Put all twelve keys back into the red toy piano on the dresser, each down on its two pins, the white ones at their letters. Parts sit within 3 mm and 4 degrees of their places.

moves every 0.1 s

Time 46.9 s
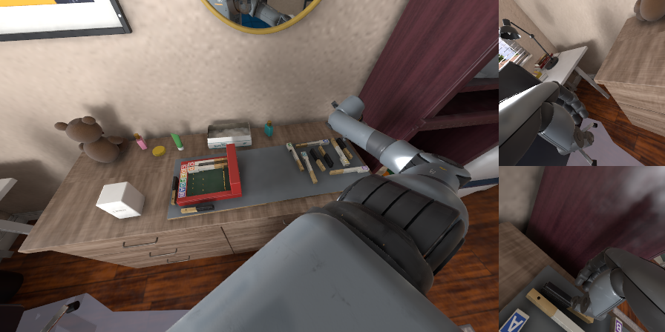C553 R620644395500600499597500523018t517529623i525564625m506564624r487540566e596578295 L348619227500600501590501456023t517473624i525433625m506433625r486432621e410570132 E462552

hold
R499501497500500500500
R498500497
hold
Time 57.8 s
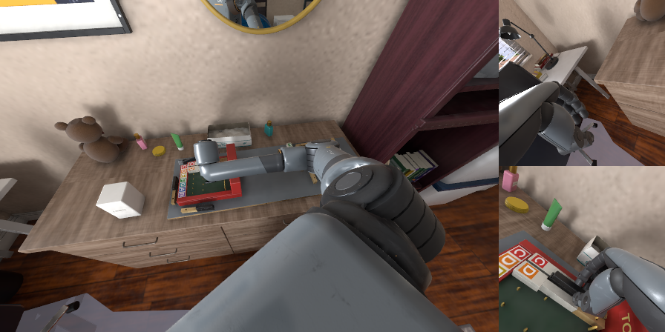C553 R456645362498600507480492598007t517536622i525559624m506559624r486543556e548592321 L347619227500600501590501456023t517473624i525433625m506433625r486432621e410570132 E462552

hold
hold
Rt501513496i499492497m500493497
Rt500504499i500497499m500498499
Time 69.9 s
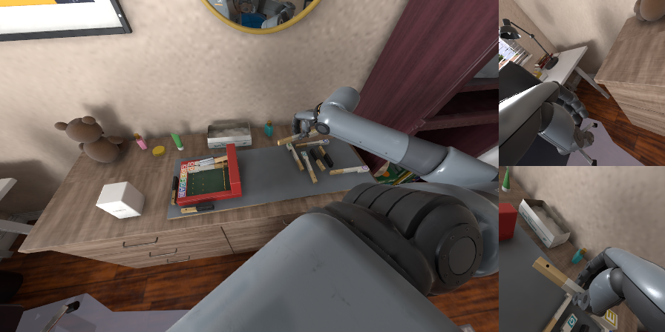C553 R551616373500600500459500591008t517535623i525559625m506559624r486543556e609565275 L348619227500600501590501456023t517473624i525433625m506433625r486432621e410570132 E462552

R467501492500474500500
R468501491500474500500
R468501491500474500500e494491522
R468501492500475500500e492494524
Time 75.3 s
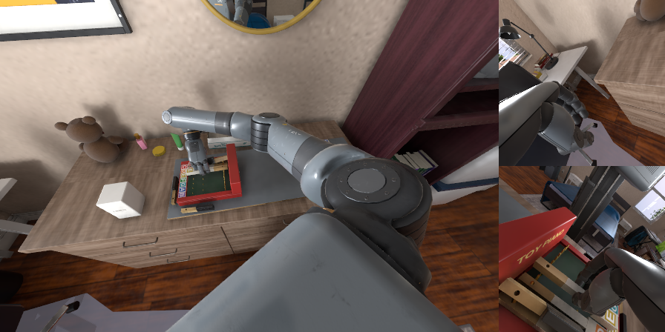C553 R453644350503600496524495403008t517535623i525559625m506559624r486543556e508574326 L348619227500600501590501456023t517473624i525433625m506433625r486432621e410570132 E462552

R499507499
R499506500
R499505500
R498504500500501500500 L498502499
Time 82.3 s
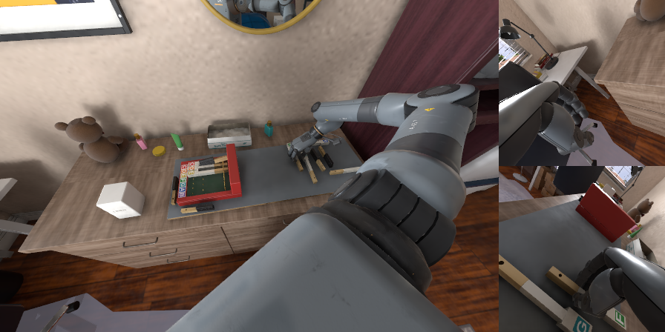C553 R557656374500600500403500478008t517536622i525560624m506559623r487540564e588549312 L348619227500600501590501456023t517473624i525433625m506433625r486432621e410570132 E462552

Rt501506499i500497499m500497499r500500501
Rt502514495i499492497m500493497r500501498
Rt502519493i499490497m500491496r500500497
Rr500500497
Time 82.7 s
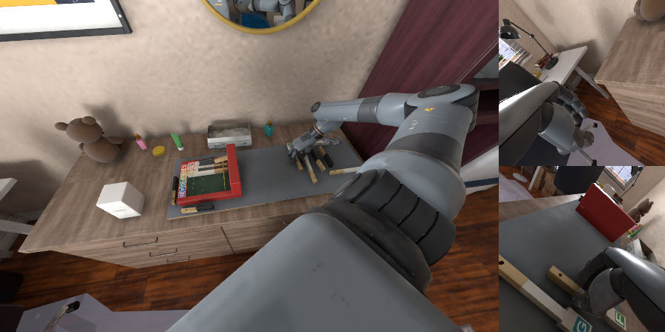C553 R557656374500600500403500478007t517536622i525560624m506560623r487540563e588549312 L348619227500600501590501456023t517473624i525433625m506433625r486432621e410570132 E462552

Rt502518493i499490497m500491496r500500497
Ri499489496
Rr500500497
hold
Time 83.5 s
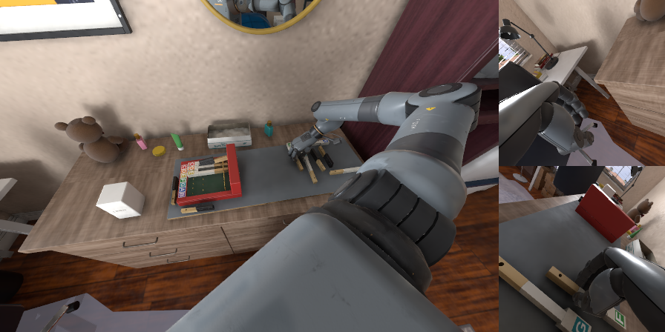C553 R557654374500600500403500478007t517536622i525560624m506559623r487542557e588549312 L348619227500600501590501456023t517473624i525433625m506433625r486432621e410570132 E462552

R498478500
R496470499500499500500
R491464498500496500500
R483462495500492500500
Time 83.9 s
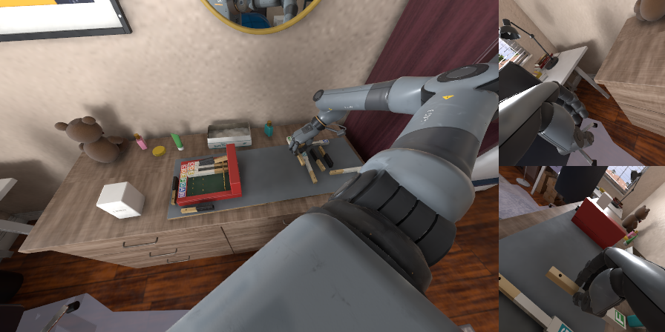C553 R555642374500600500404500474007t517536622i525560624m506559623r486542557e588540311 L348619227500600501590501456023t517473624i525433625m506433625r486432621e410570132 E462552

R473461493501486500500
R464463491501482500500
R456468489500480500500
R451475488499480500500e493520513
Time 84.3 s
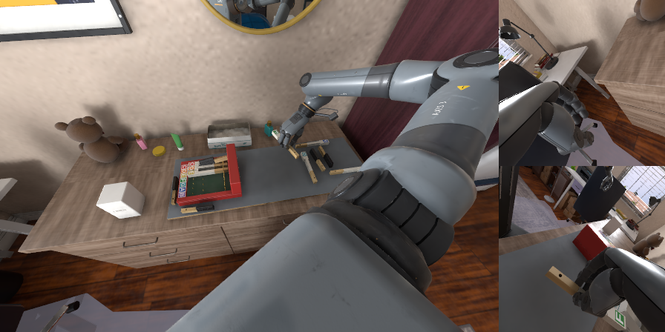C553 R539627370499600500414500449007t517536622i525560624m506559624r486542557e587535310 L348619227500600501590501456023t517473624i525433625m506433625r486432621e410570132 E462552

R450486488500480500500
R449494488500479500500 L498502500
R449499487499479500500
R449500487500480500500
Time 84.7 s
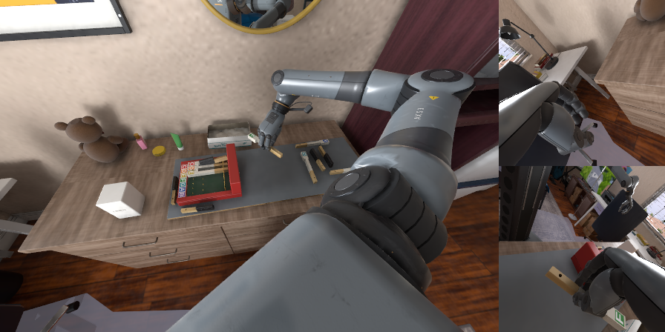C553 R518623364499600500434499425007t517536622i525560624m506559624r486542557e582545317 L347619227500600501590501456023t517473624i525433625m506433625r486432621e410570132 E462552

R450501487500480500500
R450502486500480500500
R450502486500480500500e468525519
R451501487500480500500e463521519
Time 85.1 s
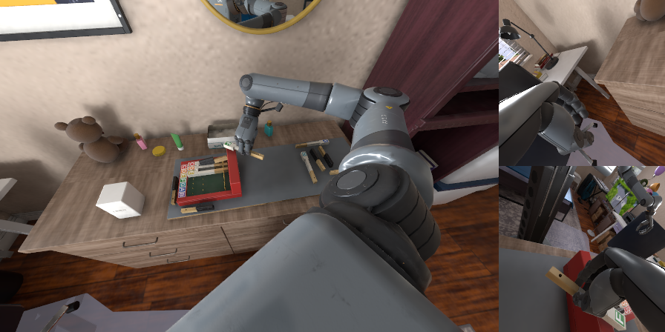C553 R497624358499600500461499408007t517536622i525560624m506559624r486542557e569557326 L347619227500600501590501456023t517473624i525433625m506433625r486432621e410570132 E462552

R450501488500480500500e461520516
R450502487500479500500e460517513
R450501487500479500500
R450501487500480500500
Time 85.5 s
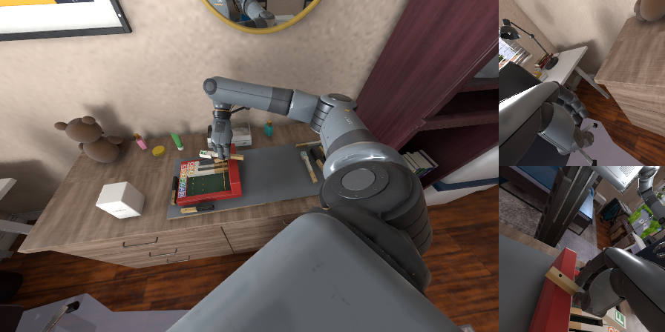C553 R475623353500600499491499400007t517536622i525560624m506559624r486542557e548565333 L348619227500600501590501456023t517473624i525433625m506433625r486432621e410570132 E462552

R455501488500481500500
R461501489500482501500
R471501492500485501500
R481502495500490500500
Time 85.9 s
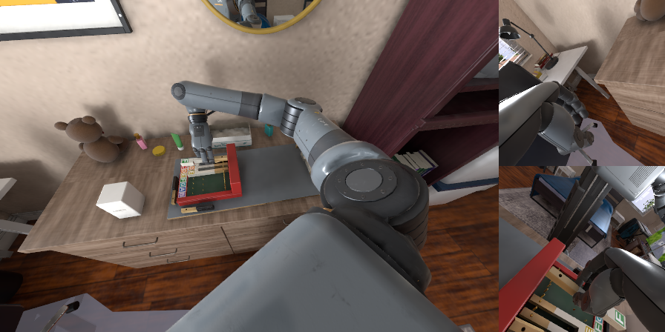C553 R462623349499600499514499401007t517536622i525560624m506559624r486542557e529568333 L348619227500600501590501456023t517473624i525433625m506433625r486432621e410570132 E462552

R491506497500495500500
R497511499t503518493
R499521500
R499528500
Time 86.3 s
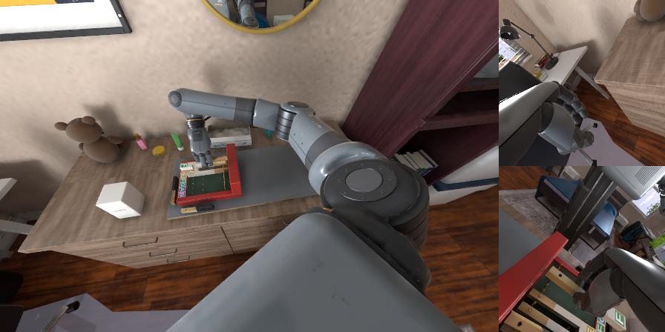C553 R460630348500600498519499402007t517536622i525560624m506559623r486542557e525570332 L347619227500600501590501456023t517473624i525433625m506433625r486432621e410570132 E462552

R498530500
R498529500e505507499
R499522500
R499513500
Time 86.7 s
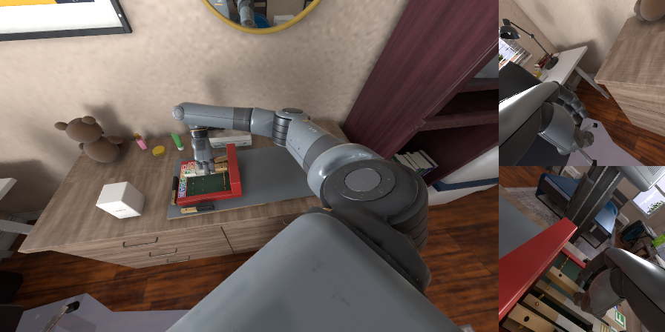C553 R460640348500600498519499402007t517536622i525560624m506559623r486542557e523574331 L348619227500600501590501456023t517473624i525433625m506433625r486432621e410570132 E462552

R500507499 L499502500
R500503499
hold
hold
hold
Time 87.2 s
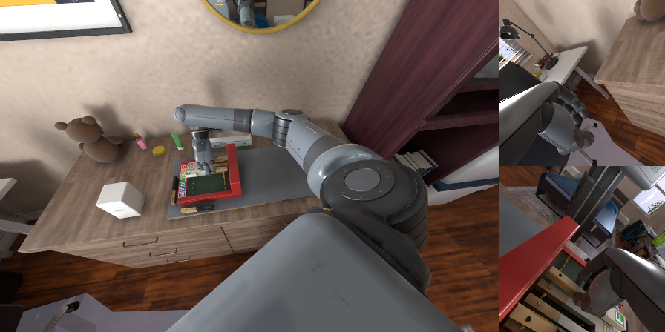C553 R460641348499600499519499402007t517536622i525560624m506559623r486542557e523574331 L348619227500600501590501456023t517473624i525433625m506433625r486432621e410570132 E462552

R499502499499499500500
R500503499498498500500
R499503499498498500500
R499504499498498500500
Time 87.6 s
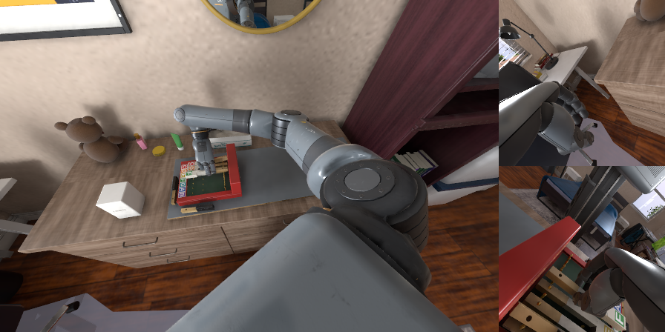C553 R460642348499600496521496402007t517536622i525560624m506559623r486542557e522575330 L348619227500600501590501456023t517473624i525433625m506433625r486432621e410570132 E462552

R499504499
R499504499
R499505499
R499505500500499499500
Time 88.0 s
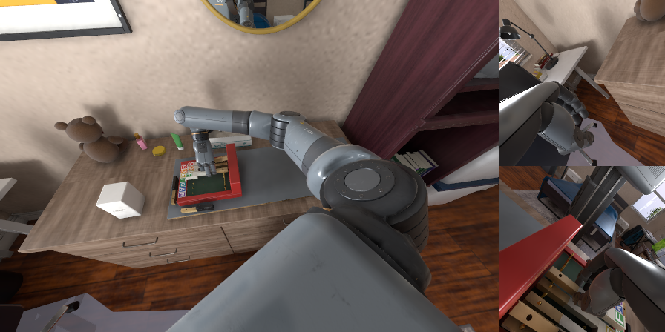C553 R460643348499600495522496402007t517536622i525560624m506559624r486542557e521575330 L348619227500600501590501456023t517473624i525433625m506433625r486432621e410570132 E462552

R498505500500500498500
R497503500501501497500
R498502499501501497500
hold
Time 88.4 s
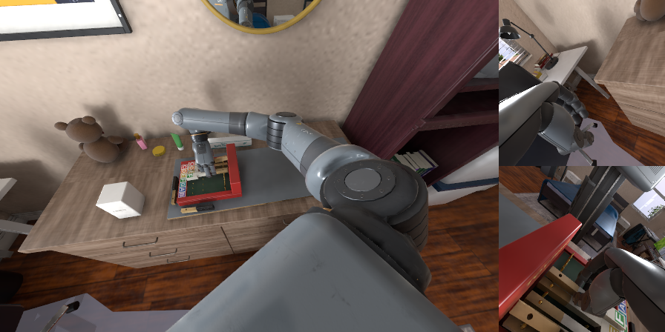C553 R460644348503600496521496402007t517536622i525560624m506559624r486542557e519575329 L348619227500600501590501456023t517473624i525433625m506433625r486432621e410570132 E462552

R499501500
hold
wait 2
R499501500500501500500t502514495i499492497m500493497
Rt501505499i500497499m500498499
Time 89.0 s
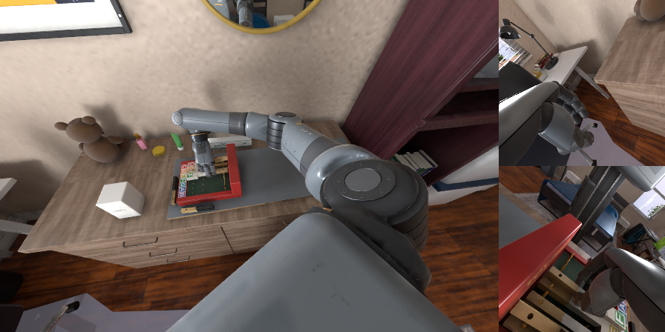C553 R460644348503600496521496402007t517536622i525560624m506559624r486542557e519575329 L348619227500600501590501456023t517473624i525433625m506433625r486432621e410570132 E462552

Rt500499500i500501500m500501500
Rt500499500i500501500m500501500
Rt500499500i500502500m500502500
Rt500499500
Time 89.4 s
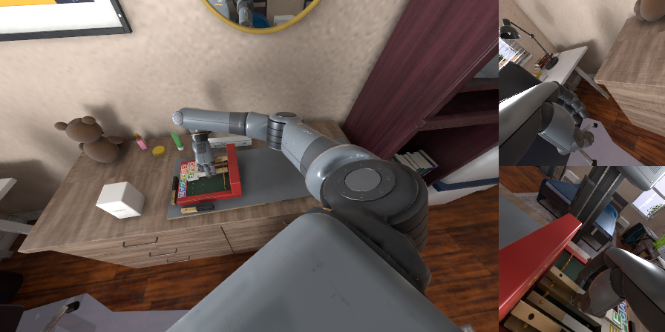C553 R460644348503600496520496402012t517534623i525562624m506561624r486542557e519575329 L348619227500600501590501456023t517473624i525433625m506433625r486432621e410570132 E462552

hold
Rt500498500r500500501
Rt500497500i500501500m500501500r500499505
R499501499m500502500r500499505
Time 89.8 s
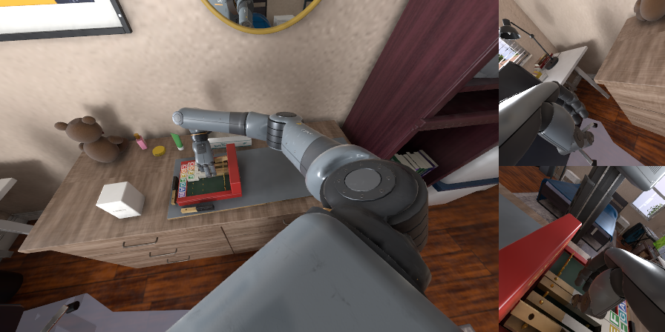C553 R460644348503600496520496402014t517532623i525563624m506562624r487542558e519575329 L348619227500600501590501456023t517473624i525433625m506433625r486432621e410570132 E462552

Rt500498501i500501501m500502501r500499505
Rr500499505
R499500499i500501500r500499504
R499497499t500499500
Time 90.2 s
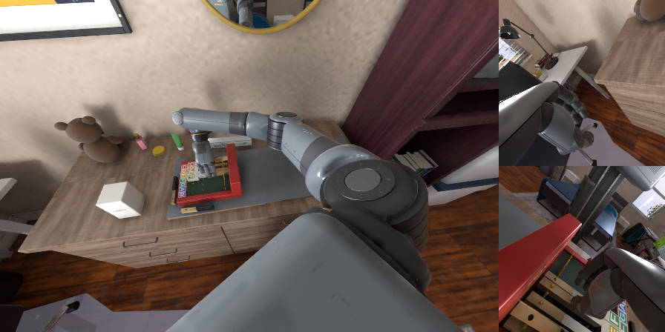C553 R460644348503600496520496402018t517530624i525564625m506565625r487540565e519575329 L348619227500600501590501456023t517473624i525433625m506433625r486432621e410570132 E462552

R499493499r500500502
R501484499500501500500r500500501
R504477499500503500500t500498500i500502500m500502500
R512472501500507500500
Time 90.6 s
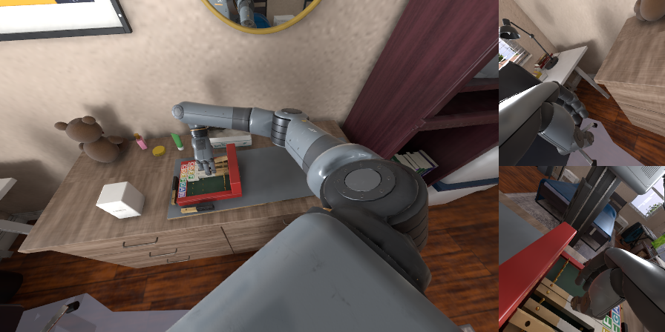C553 R461637348503600496518496402020t516529624i525565624m506565625r487540567e523573331 L348619227500600501590501456023t517473624i525433625m506433625r486432621e410570132 E462552

R520469502500511500500
R529470503500514500500e555482505
R537474504499517500500
R541481505499518500500
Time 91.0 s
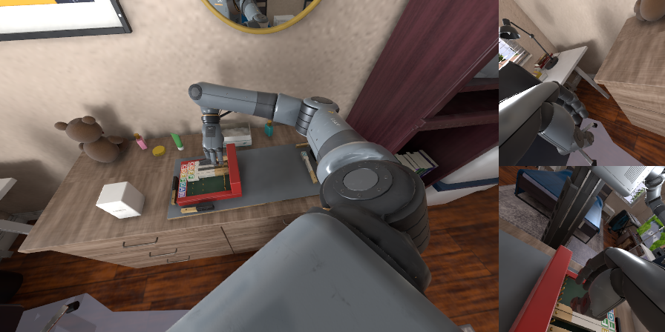C553 R474624350502600496497496400023t516527624i525566624m506566625r487540567e542566333 L348619227500600501590501456023t517473624i525433625m506433625r486432621e410570132 E462552

R542488505500518500500
R542494505500518500500
R542499505500518500500
R543501505500518500500
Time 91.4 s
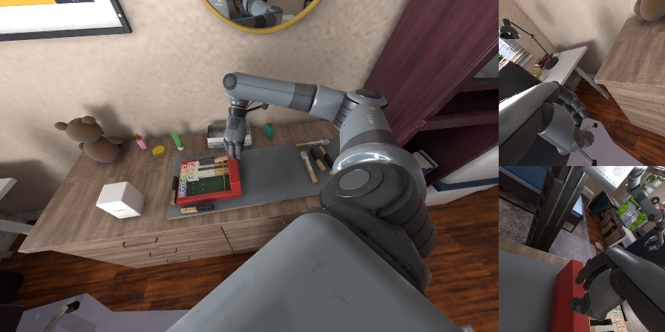C553 R492620353500600497470497405023t516527624i525566624m506566625r487540567e564559329 L348619227500600501590501456023t517473624i525433625m506433625r486432621e410570132 E462552

R543501505500518500500
R542501505500518499500
R542501505500518499500
R542501505500518500500
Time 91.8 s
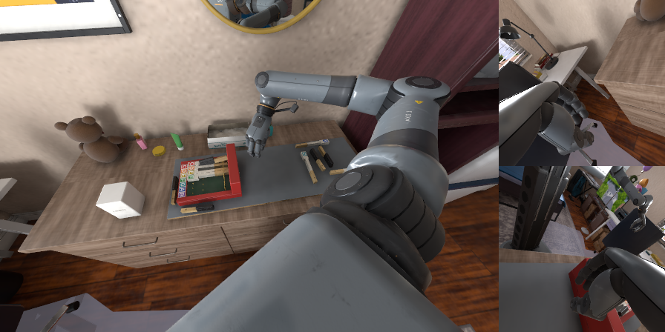C553 R512621356499600497445497417023t516527624i525566624m506566625r487540567e580548319 L348619227500600501590501456023t517473624i525433625m506433625r486432621e410570132 E462552

R542501506501518500500
R543503506501518499500
R542505506500518499500
R542512506500518500500
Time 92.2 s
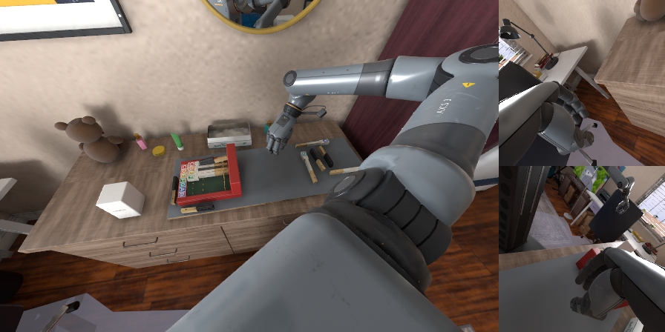C553 R531622358499600498424498435023t516527624i525566624m506566625r487540567e587532310 L348619227500600501590501456023t517473624i525433625m506433625r486432621e410570132 E462552

R542519506501518500500
R543525506501518499500
R542528506501518499500
R541530506501518499500
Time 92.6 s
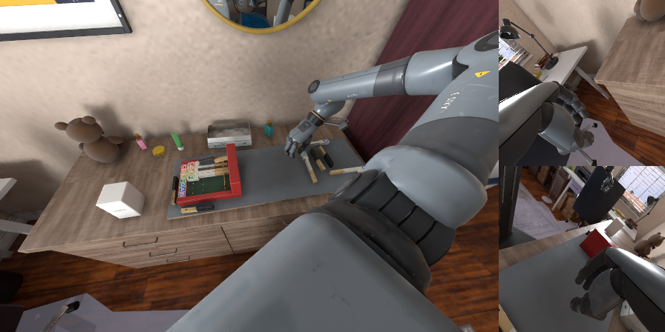C553 R551632361499600499409498458023t516527624i525566624m506566625r487540567e587526306 L348619227500600501590501456023t517473624i525433625m506433625r486432621e410570132 E462552

R538528505501517499500
R527521503500513500500
R515513501500508500500
R509510501501506500500
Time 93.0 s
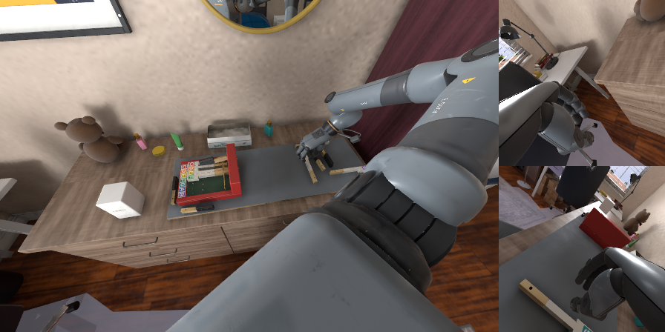C553 R564642363499600499403499477023t516527624i525566624m506566625r487540567e588529307 L347619227500600501590501456023t517473624i525433625m506433625r486432621e410570132 E462552

R507509502501505499500
R507508502500505499500e507530504
R506507502499505499500e508532503
R507506500500504499500
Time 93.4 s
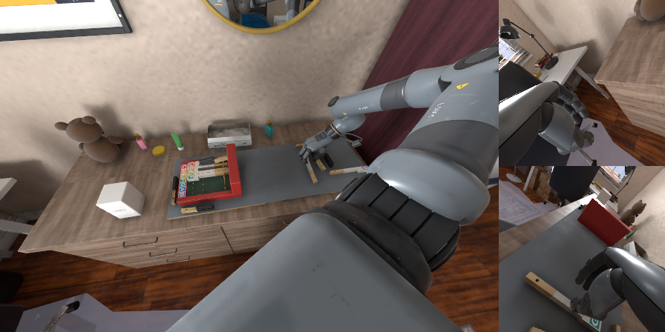C553 R568646364500600499401500486023t516527624i525566624m506566625r487540567e589532307 L348619227500600501590501456023t517473624i525433625m506433625r486432621e410570132 E462552

hold
hold
hold
hold
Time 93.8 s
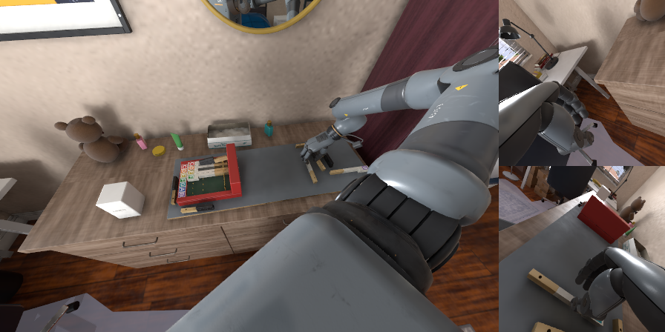C553 R569647364501600499401501487023t516527624i525566624m506566625r487540567e589532307 L348619227500600501590501456023t517473624i525433625m506433625r486432621e410570132 E462552

hold
R498498499500500500500
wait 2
R498500499501499501500
R498503499
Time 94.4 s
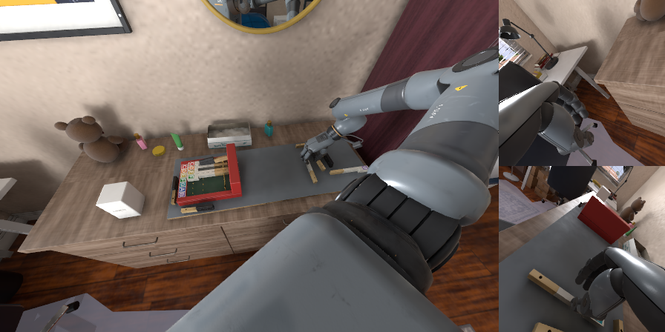C553 R569647364500600499401500487023t516527624i525566624m506566625r487540567e589533307 L348619227500600501590501456023t517473624i525433625m506433625r486432621e410570132 E462552

R498507500502500501500
R499511501
R499513500
R498513499t500502500i500498500m500498500
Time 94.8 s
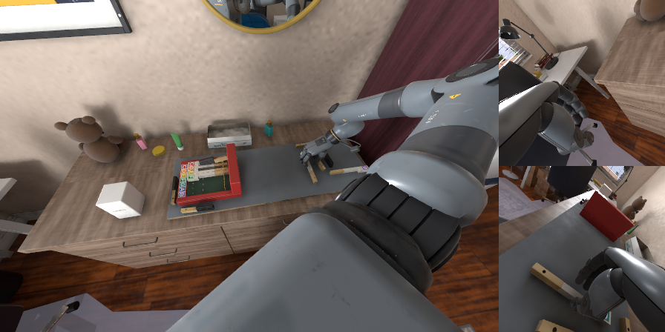C553 R569652364499600500401499487023t516527624i525566624m506566625r487540567e590537307 L348619227500600501590501456023t517473624i525433625m506433625r486432621e410570132 E462552

R498509500t501506499m500497499
R498505500t500501500i500499500m500498500
hold
hold
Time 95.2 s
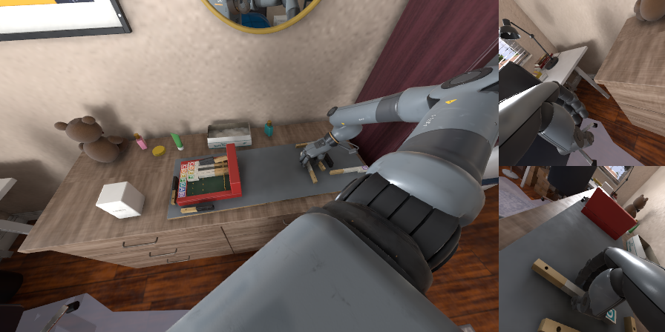C553 R569655364499600500401499487019t517529623i525565624m506564625r487540567e591540307 L348619227500600501590501456023t517473624i525433625m506433625r486432621e410570132 E462552

Rt500502500i500498500m500497500
Rt500505500i500496500m500495500
Ri500496500m500494500
Rt500504500i500496500m500494500
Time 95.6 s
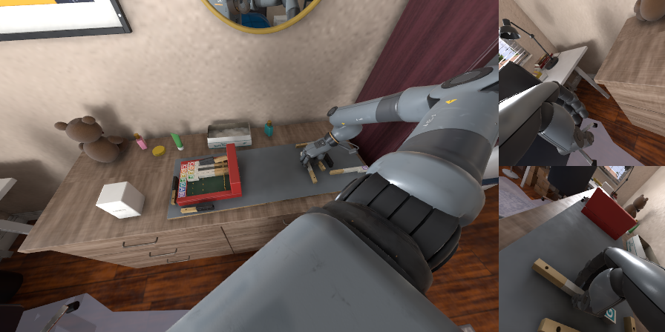C553 R569655364499600500401499487011t517533624i525561624m506560625r487540567e591540307 L348619227500600501590501456023t517473624i525433625m506433625r486432621e410570132 E462552

Rt500499500i500496500m500499500
Ri500496500m500500499
Ri500495500
Rt501510497i500497499m500494498r500500499
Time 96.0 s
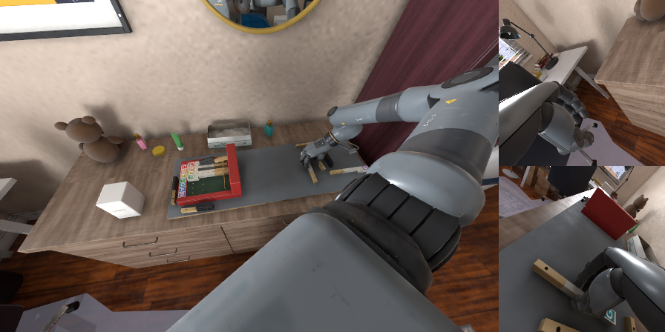C553 R569655364499600500401499487011t516531624i524558625m506559624r487540567e591540307 L348619227500600501590501456023t517473624i525433625m506433625r486432621e410570132 E462552

Rt502520494i500494497m500490496r500500497
Rt503526491i499491496m500488495
Rt503524491i499490496r500500497
Ri499489496r500500497
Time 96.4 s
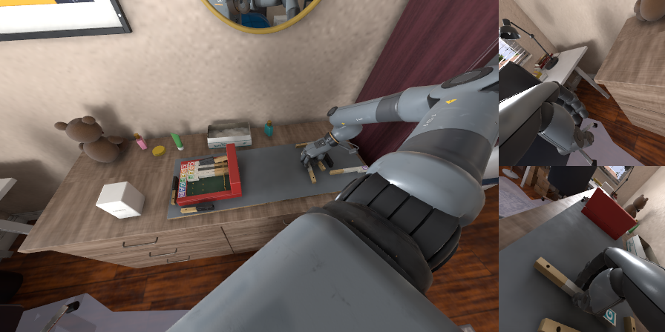C553 R569655364499600500401499487007t517535623i525558624m506557624r487540563e591540307 L348619227500600501590501456023t517473624i525433625m506433625r486432621e410570132 E462552

Rr500500497
Rr500500497
hold
Rt502522492r500501497
hold
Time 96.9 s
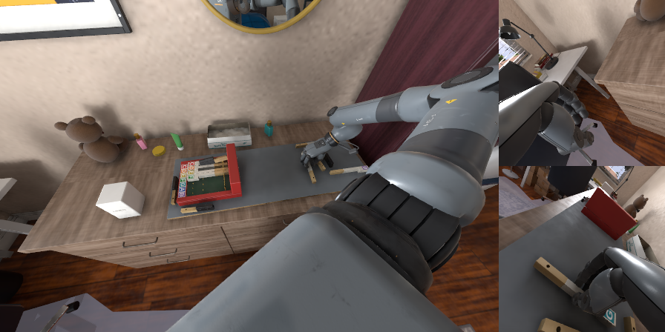C553 R569655364499600500401499487007t517535623i525559625m506557624r487541559e591540307 L348619227500600501590501456023t517473624i525433625m506433625r486432621e410570132 E462552

hold
Rm500488494r500501499
R498499500
hold
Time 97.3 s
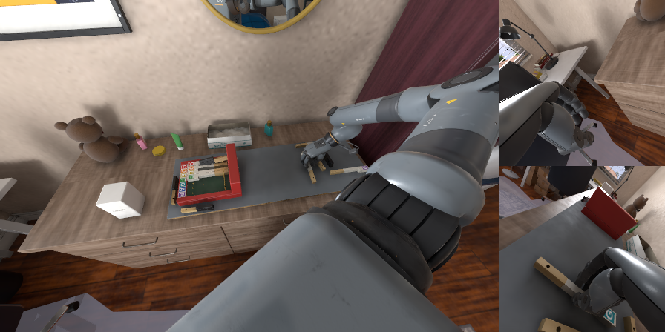C553 R569655364499600500401499487007t517535623i525558624m506557624r487542557e591540308 L348619227500600501590501456023t517473624i525433625m506433625r486432621e410570132 E462552

R498499500
hold
hold
R498493500
R498486500
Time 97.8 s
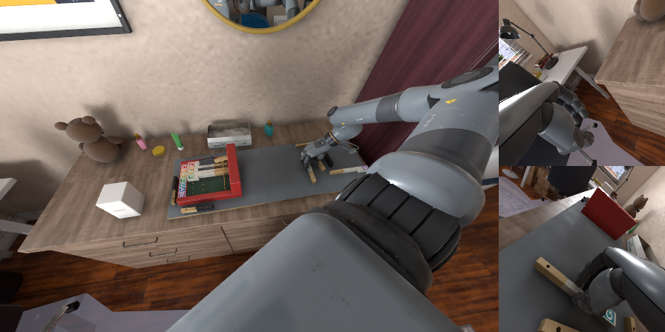C553 R569655364499600500401499487007t517535623i525558624m506557624r487542557e591540307 L348619227500600501590501456023t517473624i525433625m506433625r486432621e410570132 E462552

R498475500
R497468500499499499500
R497472500498498498500
R496480501498497499500e508519497
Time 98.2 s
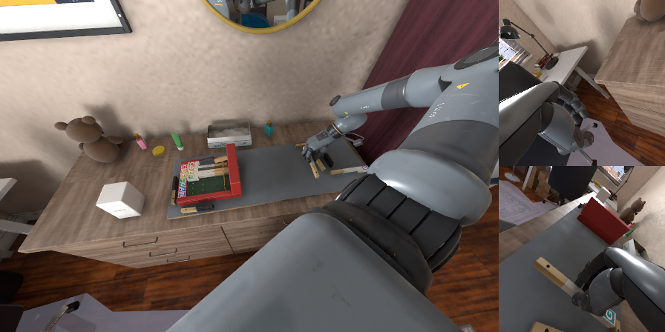C553 R569644365501600498401501486007t517535623i525558624m506557624r487542557e588531307 L348619227500600501590501456023t517473624i525433625m506433625r486432621e410570132 E462552

R497484500498497501500e513527495
R503483496498499503500e517527490
R502503466494504502500e534537472
R493479486505501502500e531521471
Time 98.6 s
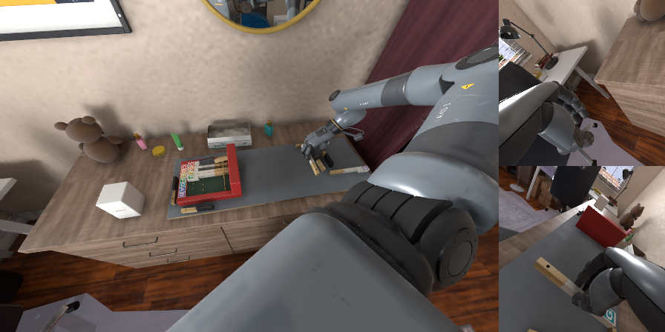C553 R568641365499600494401498483007t517535623i525558624m506557624r487542557e591533305 L348619227500600501590501456023t517473624i525433625m506433625r486432621e410569132 E462552

R490460497508496501500e522510476
R483455493504491499500e513507485
R459460491503485501500e503510500
R450475485500481501500e493508514
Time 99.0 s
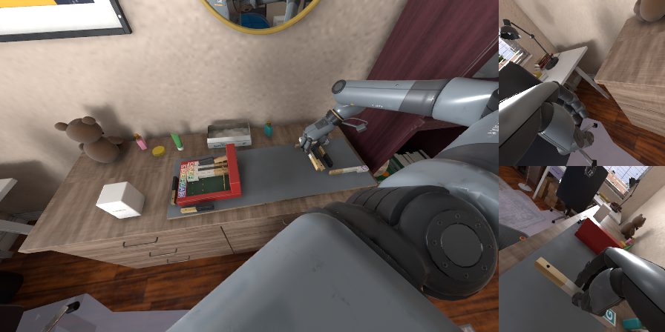C553 R564629364500600500403500476007t517535623i525558624m506557624r487542557e600538294 L347619227500600501590501456023t517473624i525433625m506433625r486432621e410569133 E462552

R446486484499479500500e486506524 L497503501
R445493485499479500500e479500531 L498502500
R455497486499482500500e477494530
R469496491499487499500e479493525
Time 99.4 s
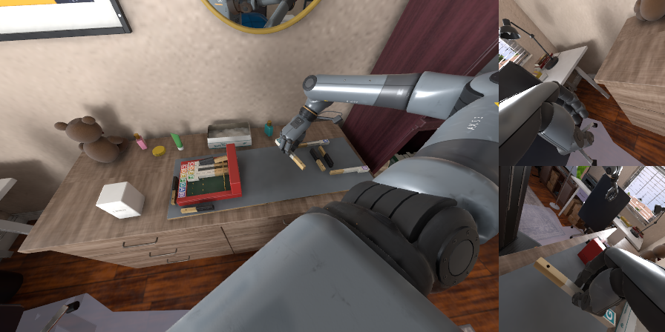C553 R539624358499600499416499445007t517535623i525558624m506557624r487542557e594538303 L348619227500600501590501456023t517473624i525433625m506433625r486432621e410569132 E462552

R476496493501491500500e486498517 L498502500
R478498493502492500500e502525506 L499502501
R471501492501489500500
R459502490500484501500
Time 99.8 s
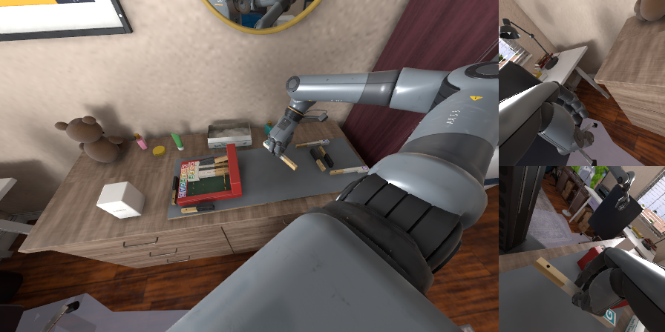C553 R528624356500600499426499433007t517535623i525558624m506557624r487542557e591542309 L348619227500600501590501456023t517473624i525433625m506433625r486432621e410569132 E462552

R448500490501481501500
R442499491501480500500e473549525 L497503500
R442499491501480500500e467539525
R443499489500480501500
